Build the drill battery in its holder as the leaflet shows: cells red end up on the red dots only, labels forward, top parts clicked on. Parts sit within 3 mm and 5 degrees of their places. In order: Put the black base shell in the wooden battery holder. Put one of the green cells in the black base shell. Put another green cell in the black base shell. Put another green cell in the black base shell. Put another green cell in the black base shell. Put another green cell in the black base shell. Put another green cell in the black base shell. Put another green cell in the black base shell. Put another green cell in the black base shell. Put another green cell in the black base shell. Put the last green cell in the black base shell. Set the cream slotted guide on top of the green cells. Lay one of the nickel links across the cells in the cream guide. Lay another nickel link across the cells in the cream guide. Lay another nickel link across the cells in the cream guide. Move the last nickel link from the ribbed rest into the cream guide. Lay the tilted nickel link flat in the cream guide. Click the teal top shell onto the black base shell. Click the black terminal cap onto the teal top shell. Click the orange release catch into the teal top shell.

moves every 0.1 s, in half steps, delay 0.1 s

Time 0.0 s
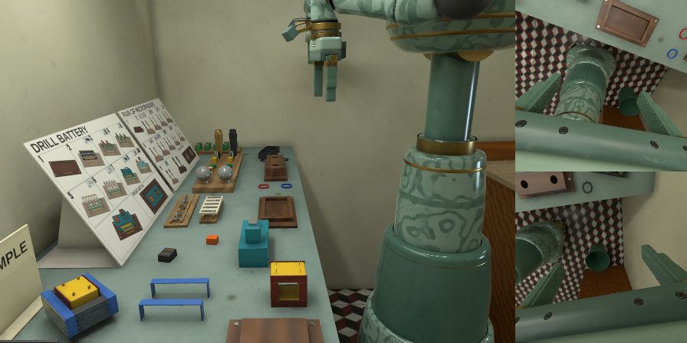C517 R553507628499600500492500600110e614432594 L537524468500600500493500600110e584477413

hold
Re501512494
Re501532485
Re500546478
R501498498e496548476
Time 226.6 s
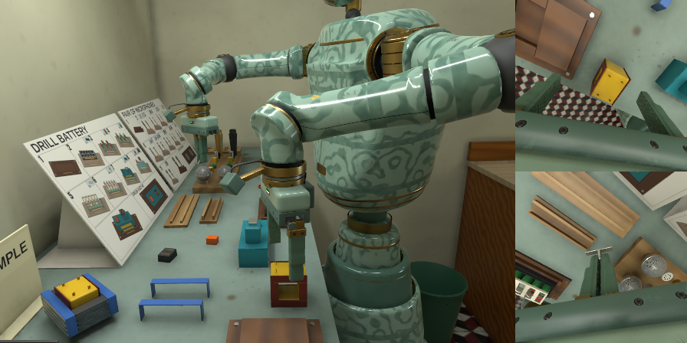C517 R457570506500600500433500574003e471507576 L508579382500600500477500597110e575507360

R502498501500606500500
R502498501500606500500
R502498501500606500500
R502498501501598498500
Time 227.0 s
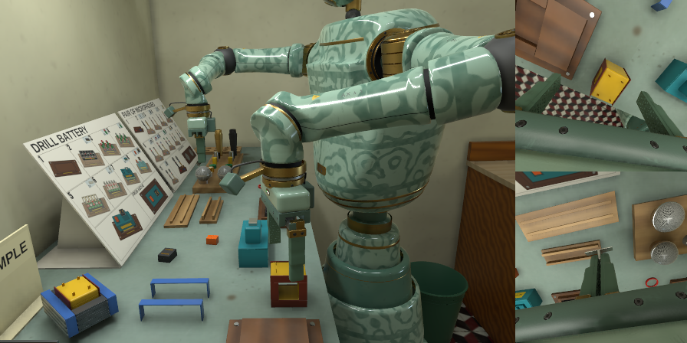C517 R457570506500600500508500600003e471501575 L508579382500600500477500597110e575507360

R505498503496566498500
R511498505490532498500
R518496509485520495500
R522496510483522494500
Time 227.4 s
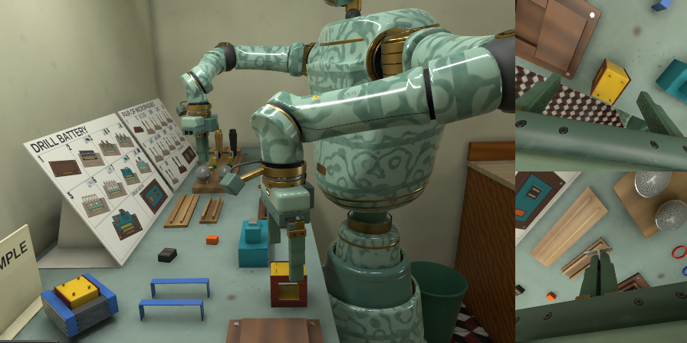C517 R459570507502600495549503587003e472497577 L508579382500600500477500597110e575507360

R524496511481524493500
R524494509480524491500
R526494510481524489500
R525494512481526489500
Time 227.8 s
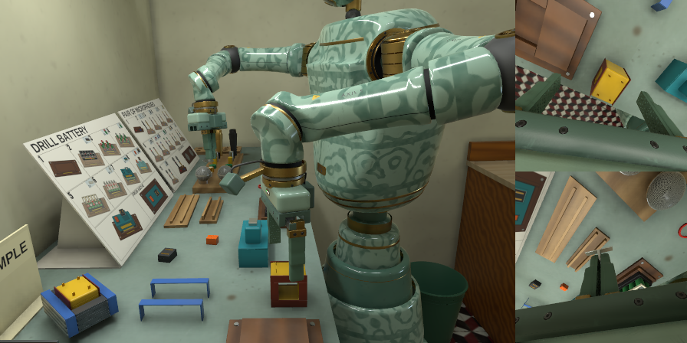C517 R464569509505598480565512575003e475499588 L508579382500600500477500597110e575507360

R525494512481526489500
R524494511482524487500
R524494511482524487500
R525494512483524485500
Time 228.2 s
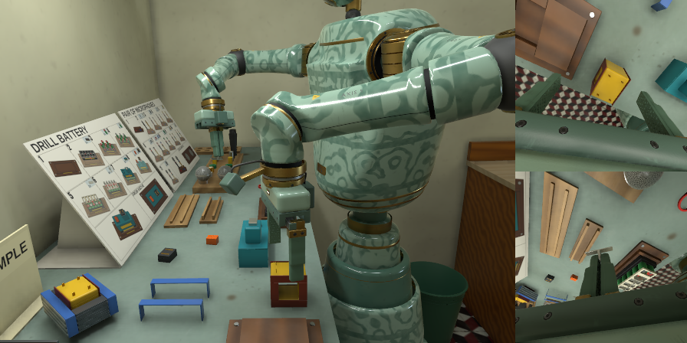C517 R469567511509593465579515559003e481502598 L508579382500600500477500597110e575507360

R525494512483522485500
R525494512481522484500
R524494511482522483500
R524492511483522481500
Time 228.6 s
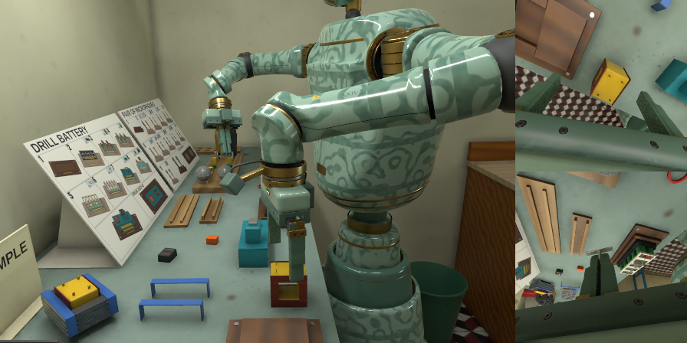C517 R475566514512586450590512542003e488505608 L508579382500600500477500597110e575507360

R526492510483520481500
R524494511484520482500
R520496509487516485500
R514496507490510489500
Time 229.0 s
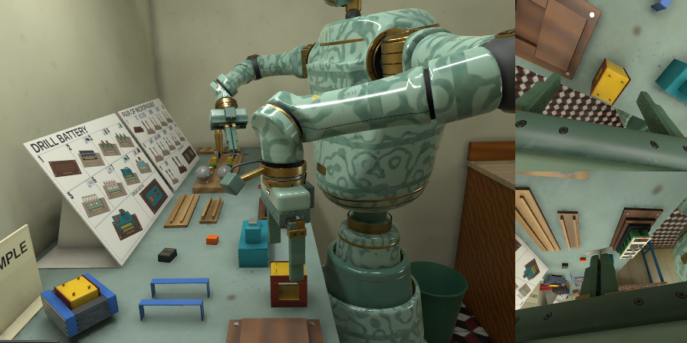C517 R480565516514577438596503526003e496507616 L508579382500600500477500597110e575507360

R507496503494506493500
hold
hold
B500501499
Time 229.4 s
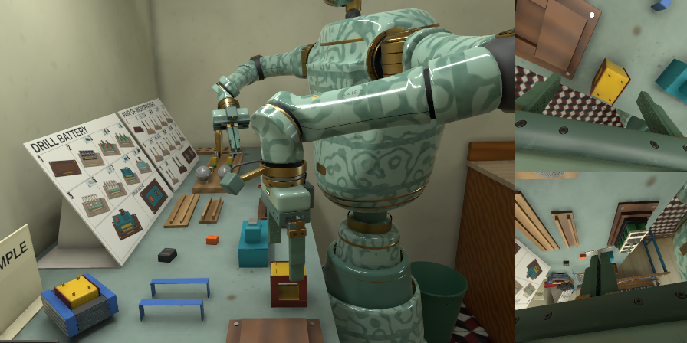C517 R481564517515574435597500522003e499508618 L508579382500600500477500597110e575507360

R502500501 B499505496
B496512491
B493520485
B491527480
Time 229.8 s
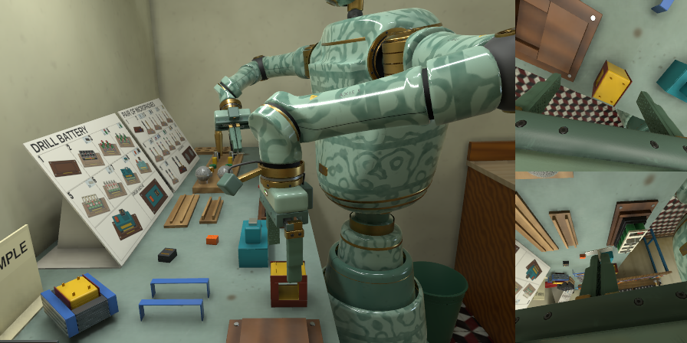C517 R483565516514574435598500521003e502508617 L507579381500600499479501598110e574507358

B490534475
B489539470
B487542468
B486544467
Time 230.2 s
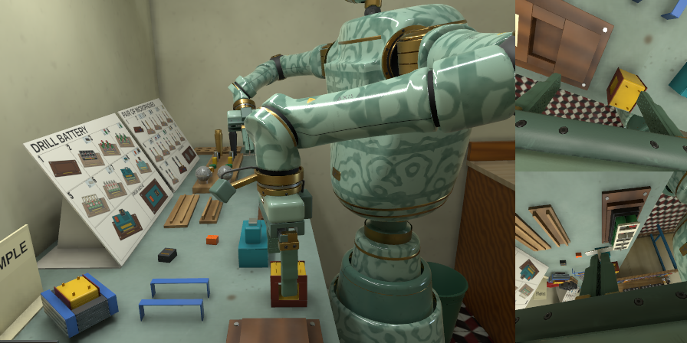C517 R493564509509574434599500512003e518508609 L506579372500600500487500599110e571507345

B487544467
B488542468
B489538471
B490533475
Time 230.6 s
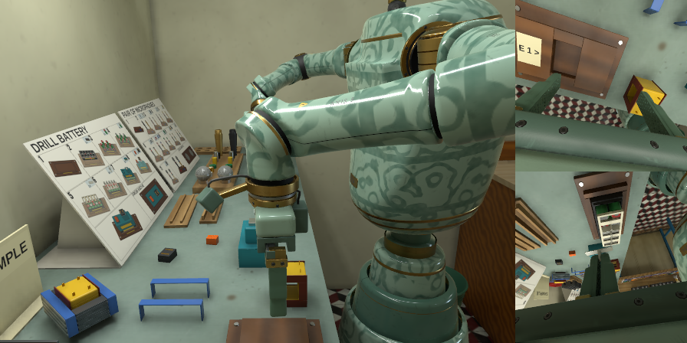C517 R503564500502575433600500503003e539508597 L503579362500600500497500600110e565507329

B491527480
B493519486
B497510492
hold
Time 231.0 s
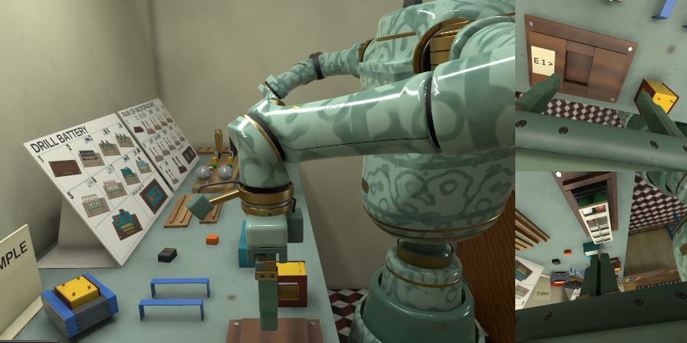C517 R509564494498575433600500497003e552508588 L501579357500600500503500600110e560507320

hold
hold
hold
hold
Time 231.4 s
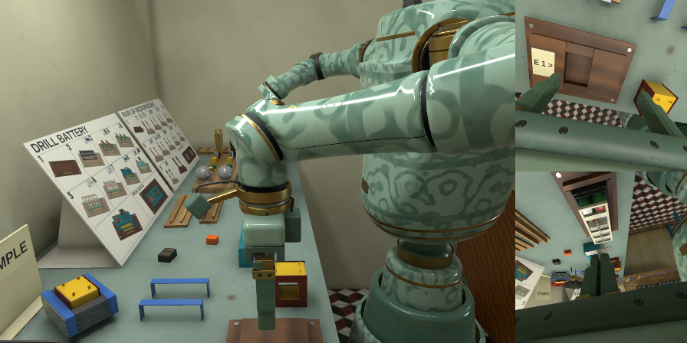C517 R509564495498574433600500497003e552508588 L501579357500600500503500600110e560507319

hold
R501518498
R503538495
R503552495
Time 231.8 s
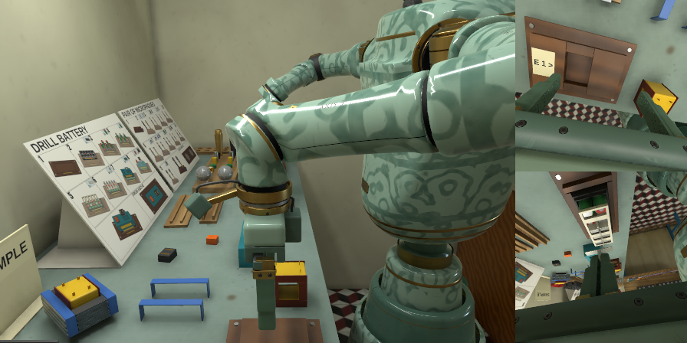C517 R509567494498575433600500497003e552509588 L501579357500600500503500600110e560507319

R502558496499502502500
R503548499
R502534501
R502520501
